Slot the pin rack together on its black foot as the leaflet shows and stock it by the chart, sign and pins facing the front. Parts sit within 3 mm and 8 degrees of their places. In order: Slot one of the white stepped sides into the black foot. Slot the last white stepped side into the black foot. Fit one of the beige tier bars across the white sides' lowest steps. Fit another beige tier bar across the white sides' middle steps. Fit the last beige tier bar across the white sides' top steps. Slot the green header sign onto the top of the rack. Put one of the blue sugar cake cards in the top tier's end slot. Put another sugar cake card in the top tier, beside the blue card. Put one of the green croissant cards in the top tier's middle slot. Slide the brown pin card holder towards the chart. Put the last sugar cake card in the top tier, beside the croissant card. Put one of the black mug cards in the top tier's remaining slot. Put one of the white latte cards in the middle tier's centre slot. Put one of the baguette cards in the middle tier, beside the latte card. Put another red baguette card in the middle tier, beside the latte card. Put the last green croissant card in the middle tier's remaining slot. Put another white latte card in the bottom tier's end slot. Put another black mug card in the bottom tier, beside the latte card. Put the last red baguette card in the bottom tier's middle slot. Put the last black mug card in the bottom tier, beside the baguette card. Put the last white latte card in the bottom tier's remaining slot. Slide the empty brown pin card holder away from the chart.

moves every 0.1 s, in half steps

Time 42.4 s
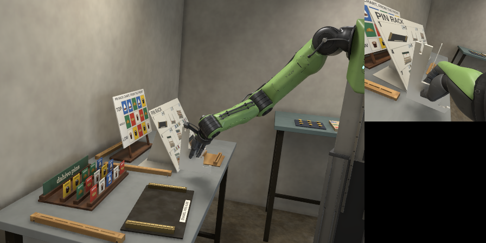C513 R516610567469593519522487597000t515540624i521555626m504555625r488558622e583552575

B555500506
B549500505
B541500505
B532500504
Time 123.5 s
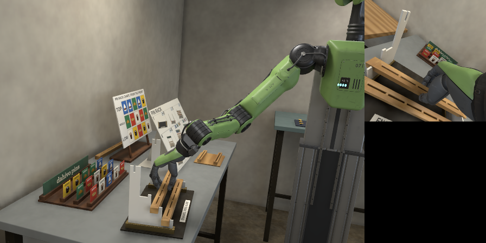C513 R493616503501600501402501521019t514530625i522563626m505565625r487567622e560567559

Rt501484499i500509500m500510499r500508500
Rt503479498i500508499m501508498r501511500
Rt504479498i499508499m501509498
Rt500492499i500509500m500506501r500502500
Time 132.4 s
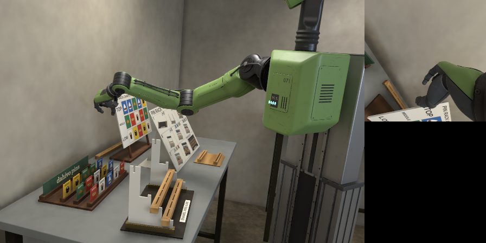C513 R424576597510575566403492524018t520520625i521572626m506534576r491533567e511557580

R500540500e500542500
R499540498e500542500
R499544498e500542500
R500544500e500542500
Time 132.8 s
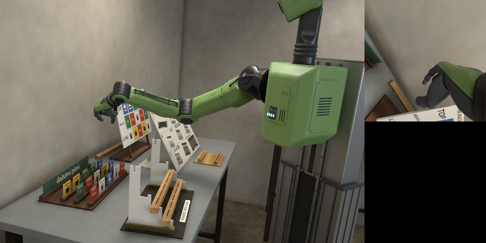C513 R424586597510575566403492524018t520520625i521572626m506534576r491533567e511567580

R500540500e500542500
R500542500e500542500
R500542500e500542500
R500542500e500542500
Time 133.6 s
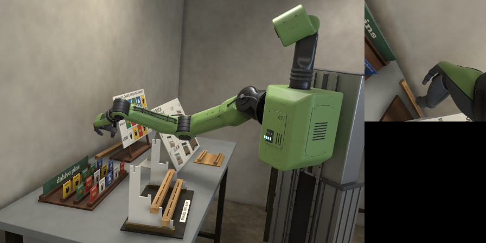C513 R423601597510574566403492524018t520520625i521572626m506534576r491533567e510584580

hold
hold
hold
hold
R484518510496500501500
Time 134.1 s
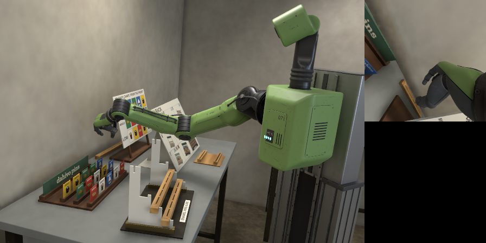C513 R424601597510574566403492524018t520520625i521572626m506534576r491533567e510584580

R466536518491500503500
R453554525487500505500
R451562523485498505500
R460560518487498505500
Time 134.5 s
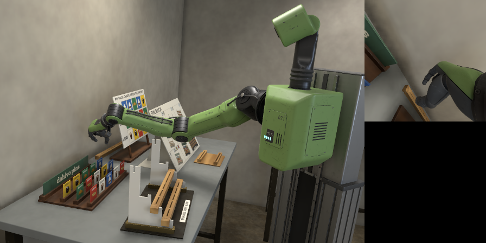C513 R415612602508580559403492525018t520520625i521572626m506534576r491533568e507585575

R470550510489498504500
R482528504
R494510500
hold
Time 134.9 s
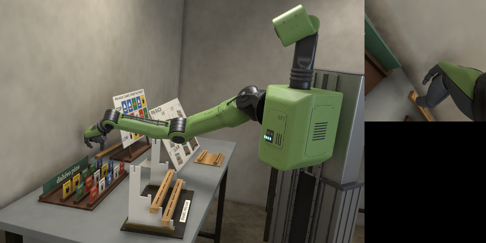C513 R410619603506583555403492524018t520520625i521572626m506534576r491533568e504585572

hold
R498518518498500501500
R495538534
R495542535
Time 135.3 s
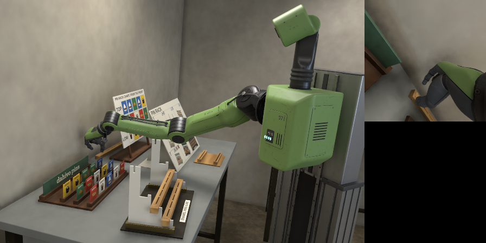C513 R410623606506584554403492525018t520520625i521572626m506534576r491533568e504585571

R500536530
R504530524
R505528521
R505526521
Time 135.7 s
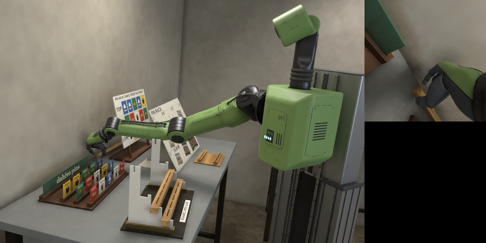C513 R410630612506584554403492524018t520520625i521572626m506534576r491533568e504585571

R506522517
R503514509
hold
hold
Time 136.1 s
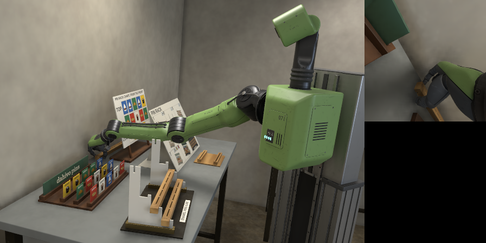C513 R411633615506584554403491524017t520521625i521572626m506534576r491533568e503585571

R500502500
Rt502499500i500493500
Rt503511501i500491500
Rt503516500
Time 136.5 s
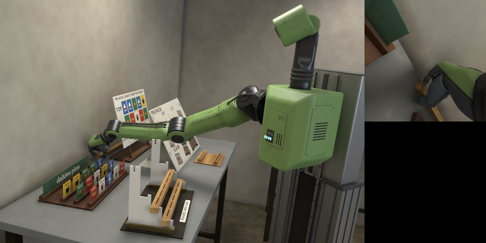C513 R411633615506584554403492524009t520525625i521564626m506534576r491533568e503585571

hold
Ri500497499
Ri500493498
Ri499491498
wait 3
R499502496498502501500
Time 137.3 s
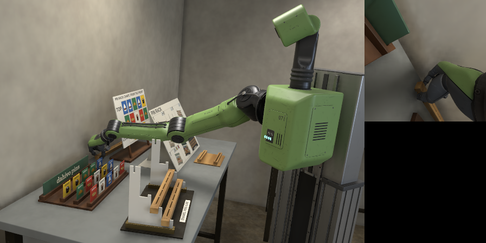C513 R411633615506584554403491524005t520530626i521565626m506534576r491533568e503585571

R496500489496504501500
R492498477492504503500
R491496467491506503500
R488496460489506504500
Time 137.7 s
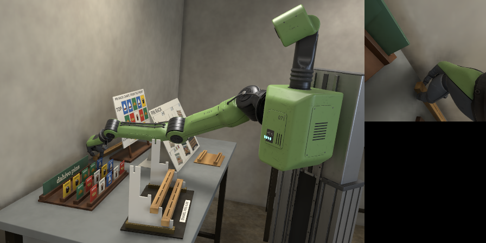C513 R410633610507587549404491528005t520530626i521565626m506534576r491533568e502585569

R484496455487506505500
R484498453487506505500
R485500452489504504500
R485500457489502504500
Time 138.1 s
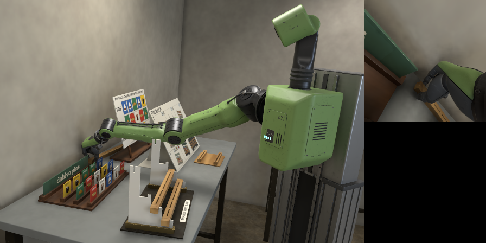C513 R406633600505591541406491532005t521530626i521564626m506534576r491533568e500585565

R488500464491502503500
R490500472492502503500
R494502483494502502500
R497502492
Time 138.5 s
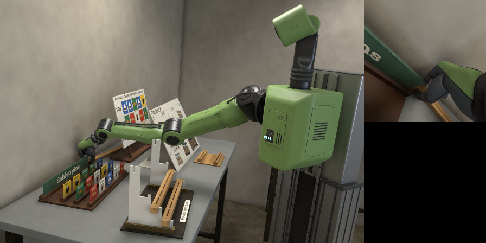C513 R404633594504594535406491534005t521530626i521565626m506534576r491533568e499584562

hold
hold
hold
Rt500486499i500509500
Rt501482498
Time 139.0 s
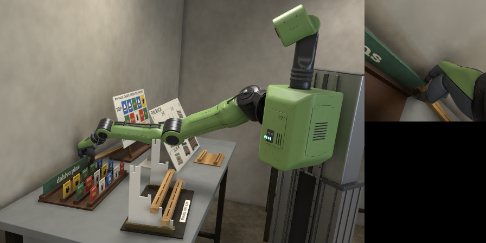C513 R404633593504594535406491534007t521528626i520566626m506534576r491533568e498584562

Rt502480498i499509500
Rt502484498i500502500
Rt501487499i500498500
Rt500497501i500496500
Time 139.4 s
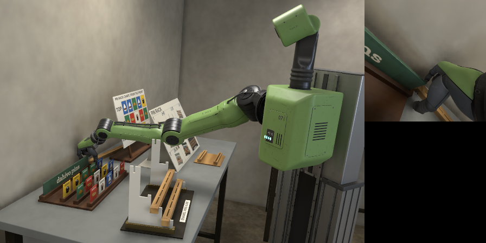C513 R404633593504594535406491534032t522506623i520573626m506534576r491533568e498584561

Rt499505502i500497500
Rt500507502
Rt499506501
hold
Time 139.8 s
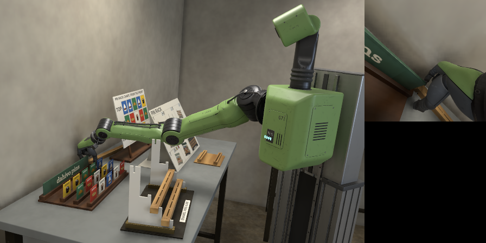C513 R404633593504594535406492534027t520510626i520570626m506534576r491533568e498584561

Rt498503500
hold
R501502504t498502500
R506502511504500501500
R510502522506500500500t500501500
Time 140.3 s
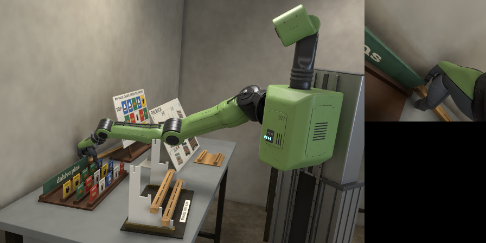C513 R404633594504593536406491534025t518512626i520570626m506534576r491533568e499585562

R515502537508500497500t502500500
R519502548511502496500t503499500
R523502553511502496500t504499500
R525502555513500495500
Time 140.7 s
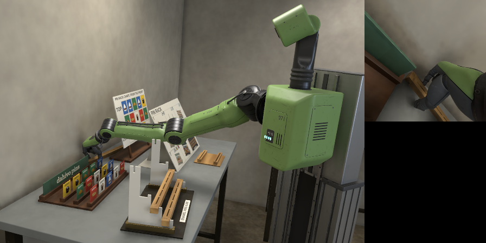C513 R408632603507591542406491534025t520512625i520570626m506534576r491533568e501585566

R525504553513500495500
R523504549511502496500t500500501
R518504538508502497500t498500500
R511506526506500498500t497500500
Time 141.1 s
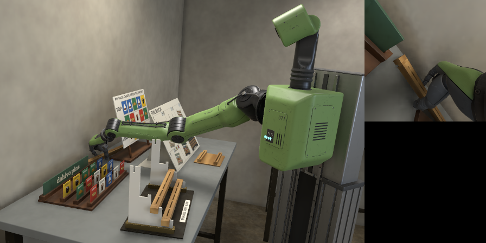C513 R413632614510587548406492534025t520512626i520570626m506534576r491533568e504585571

R506504513t497500500
hold
hold
R501502502497502499500
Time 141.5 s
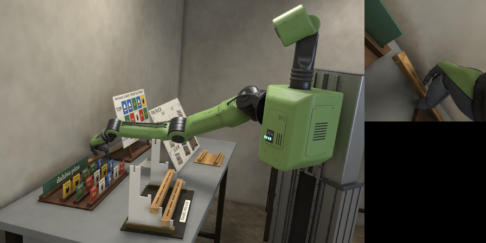C513 R413632615510586549406492534024t520513626i520570626m506534576r491533568e504585572

R498502501495504498500
R497502499497502497500t497499500
R499500498
R500500500500500500500
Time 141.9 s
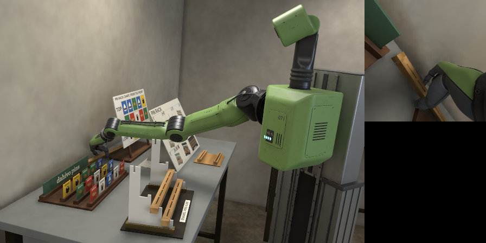C513 R413633614513587547407494536023t519514626i520570626m506534576r491533568e502583570

Rt499499500
Rt500499500
Rt500503499i501494499
Rt501520499i501492499
Rt500523499
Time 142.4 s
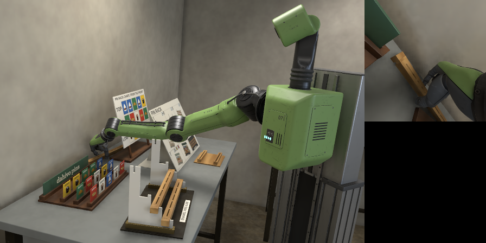C513 R414633615513587547407494536009t519525626i521564625m506534576r491533568e502583570

hold
R499498498t501510499i500497500
Ri499493499
Rt502507498i499489498
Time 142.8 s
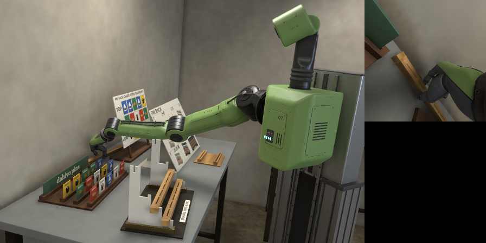C513 R413633614513587547407494536004t519531626i521566627m506534576r491533568e502583570

Rt503507498i499488497
Rt504508498i499490497
hold
hold
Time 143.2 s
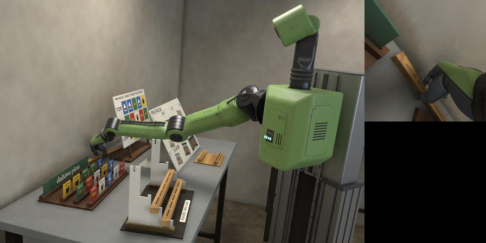C513 R413633614513587547407494536005t520529626i520564626m506534576r491533568e502583570

R498500494
R496500489498500501500
R493500479496500501500
R490500472494500502500
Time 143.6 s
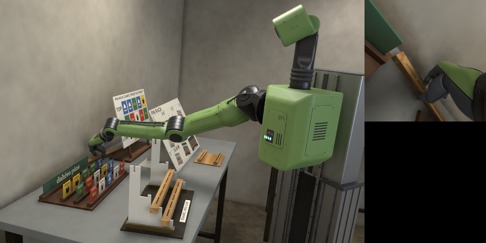C513 R412633611512588545407494536005t521529626i520564626m506534576r491533568e502583569

R486500467492500503500
R485500463491502503500
R484500461491502505500
R484500461491500505500
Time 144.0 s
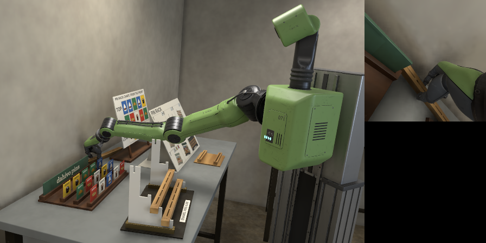C513 R409633603509591540407494537005t521529626i520564626m506534576r491533568e500584566

R484500461491500503500
R483500464491502503500
R484500467491502503500
R488500470492500503500
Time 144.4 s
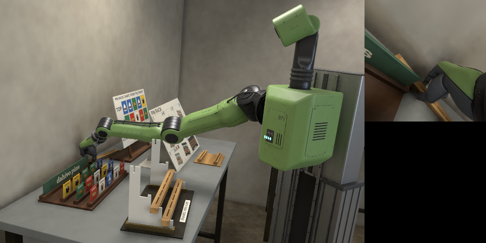C513 R405633595508594533408494538005t521529626i520564626m506534576r491533568e498583562

R492500477494500502500
R495500485
hold
hold
hold
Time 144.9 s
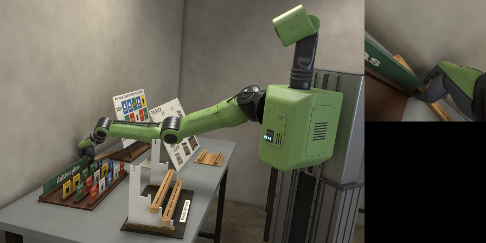C513 R404633593507595531408494538005t521529626i520564626m506534576r491533568e497583560

Rt499485499i500509500
Rt500483498
Rt500482498i499509500
R500500500t500489498i500502500
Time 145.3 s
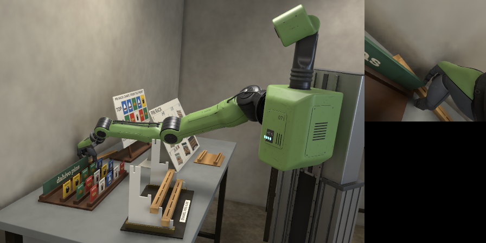C513 R404633592507595531408494538027t521512624i520573626m506534576r491533568e497583560

Rt499503500i501499500
Rt499510501
Rt499511501
hold
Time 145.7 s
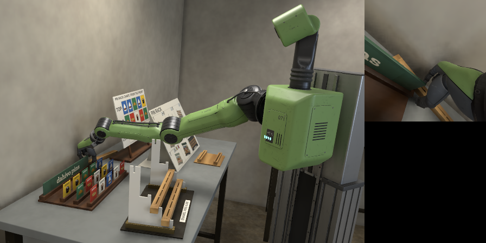C513 R404633593507595531408494538017t520520625i521571626m506534576r491533568e497583560

Rt500504500
hold
hold
hold
R501486502
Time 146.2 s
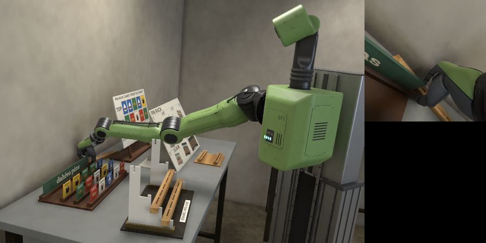C513 R404633593507595531408494538015t520523625i521571626m506534576r491533568e497583560

R501472502504500499500
R504458501506500498500
R507452495
R505444471501500497500
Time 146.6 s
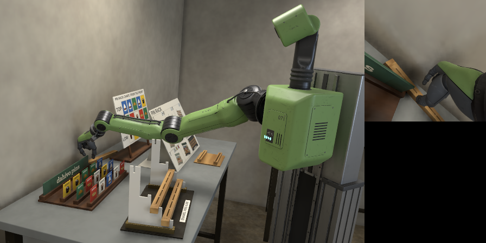C513 R405623592508594534408494538015t520523625i521571626m506534576r491533568e498582562

R502442444498498494500
R503440429495496493500
R507438430496496495500
R511446441496496495500
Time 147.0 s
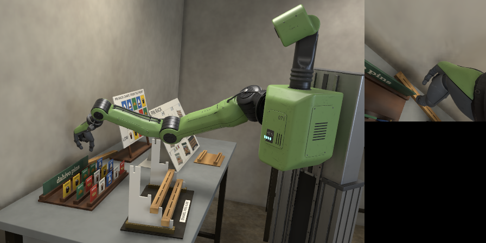C513 R406610577510594532406498535015t520523625i521571626m506534576r491533568e496582559

R512458456497498497500
R506476475
R501492491499500498500
R499500498499500498500
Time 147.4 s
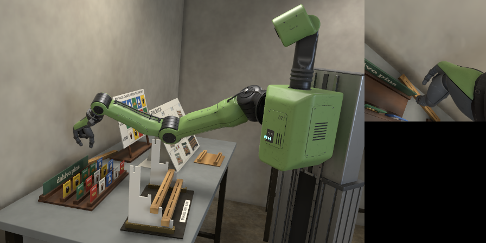C513 R408606573511595530406500534015t520523625i521571626m506534576r491533568e495582558

hold
R500500500
hold
Rt495498499i500501499m500503510
Rm500504511
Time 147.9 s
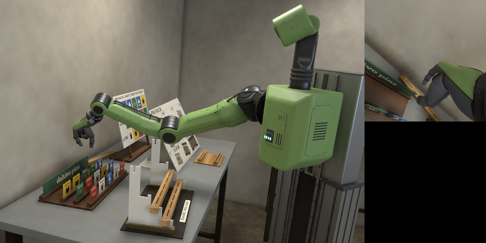C513 R408606573511595530406500534016t517522624i521572625m506536582r491533568e495581557

Rt496498500m500505511
Rm500506510
Rm499507510
Rm499508510
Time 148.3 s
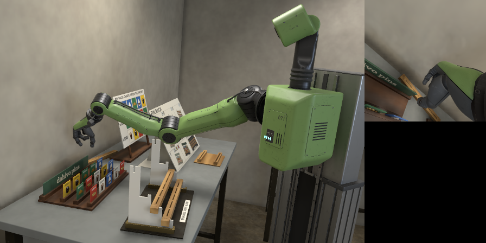C513 R408606573511595530406500534022t515521625i521572625m505544596r491533568e495581557

Rm500509510
Rm500510509
Rm501511509
Rm499510508
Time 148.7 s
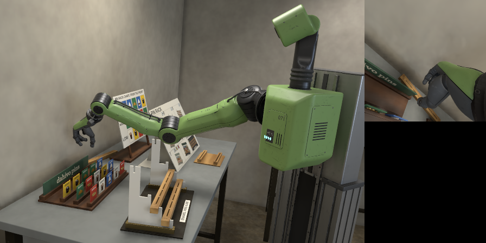C513 R408606573511595530406500535029t515521625i521573625m505557609r491533568e495581557

Rm499507506
Rm499505505
Rm500504505
Rm500503504 B502500495
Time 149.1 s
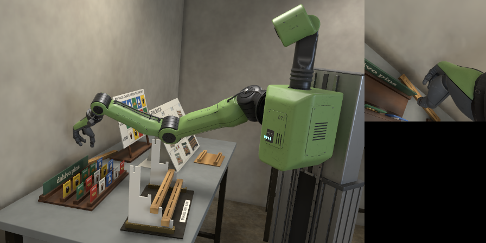C513 R408606573511595530406500535032t515521625i521573625m504564616r491533568e495581557

Rm500503504 B507500481
Rm500503504 B513500463
R499502503m500503504 B516499452
Rm500504504 B516499454
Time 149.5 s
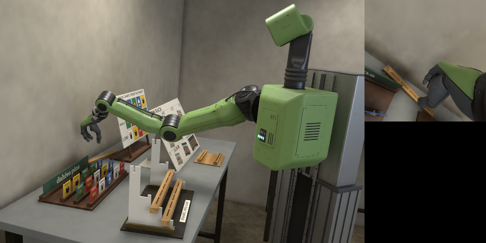C513 R412606592515595529411500545035t515521625i521573625m504568622r491533568e497582565

Rm500504504 B511500468
Rm500504503
R502498495
hold
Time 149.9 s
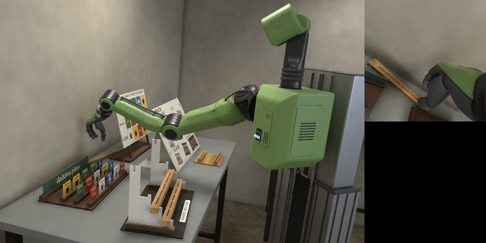C513 R414606598516595528412500548037t515521625i521573625m504572625r491533568e498581570

hold
hold
hold
hold
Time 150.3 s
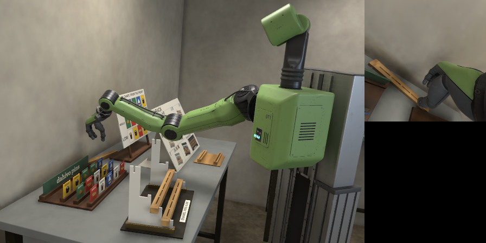C513 R413606598516595528412500548037t515521625i521573625m504573625r491533568e498582569

R500498500
hold
hold
R493524504498500501500
R483550507498498501500
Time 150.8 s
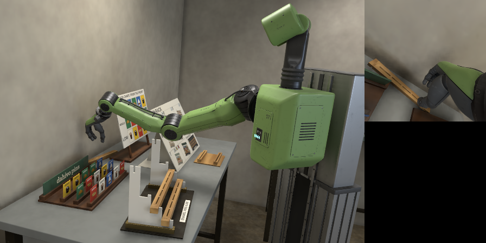C513 R412610598515595527412501548037t515521625i521573625m504573625r491533568e498582569

R480566508496496502500
R481572507
R487574505497498504500
R490572503497498504500
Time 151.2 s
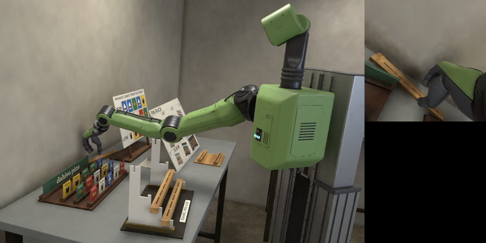C513 R409625600514596525411500546037t515521625i521573625m504573625r491533568e497583567

R495562503
R498546501498498501500
R500524500
hold
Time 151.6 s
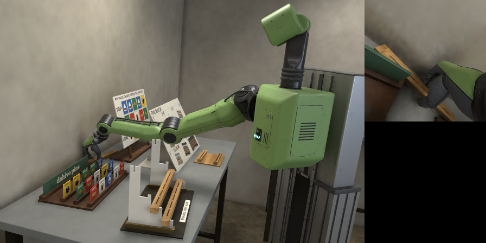C513 R408634600513596524411501545037t515521625i521572625m504573625r491533568e497584565

Ri500500501
hold
Rt500508500m500493500
Rt500514500i500491500
Ri501491500m500495500
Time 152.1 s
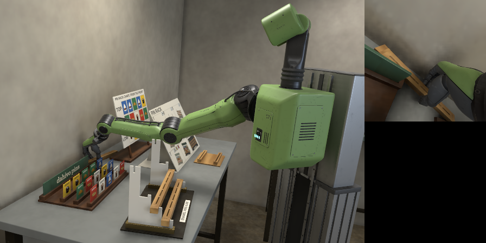C513 R408633600513596524411500545026t515528625i521570626m504567625r491533568e497584565

Ri501491500
Rt500508499i501489499
Rt500511497i500487497m499498499
R502504499500500500500t500514495i499487496m499497499
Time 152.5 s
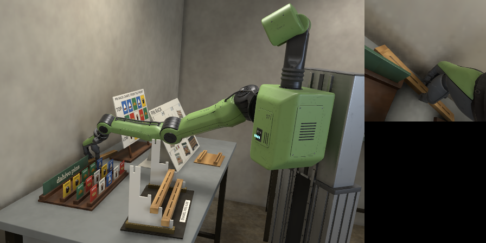C513 R408633600512596524411500545020t515530626i522565627m504566625r491533568e497584565

Ri498491497m500499499
Rt500516495i498494498m501499500
Rt501519494i498495498
hold
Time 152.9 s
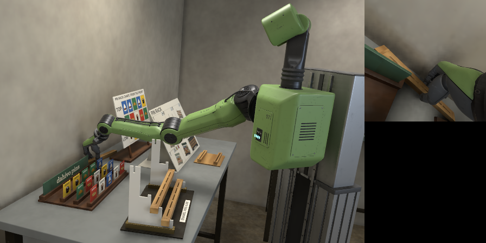C513 R408633600512596525411500545019t513532624i520566627m504568626r491533568e497585565

hold
R500492500t503501500i501495498m500497499
R499482498t505501501m500495499
R497462495500502500500t506502501i501495499m500493498
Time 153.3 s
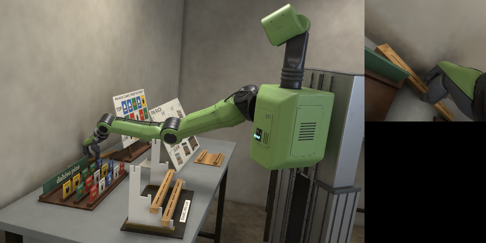C513 R408632600513596525411500545021t515531625i521566626m504567626r491533568e497584565

R497444490t504507499m499493497
R498430483500500500500t502511497
R497424472500498500500t499515495i500496499m500497498
R495426460500494500500
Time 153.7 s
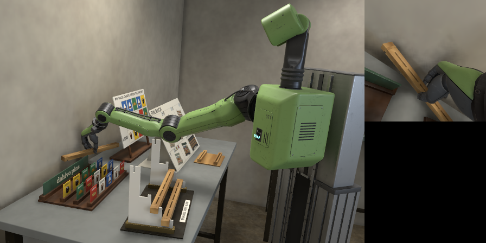C513 R407618596512596525411500545019t519532625i521567626m503564624r491533568e496582566

R493434447500490500500
R491442439499488503500t496502499m501500501
R492444437498490505500t494503499
R495440446496498513500t493505498m502499501
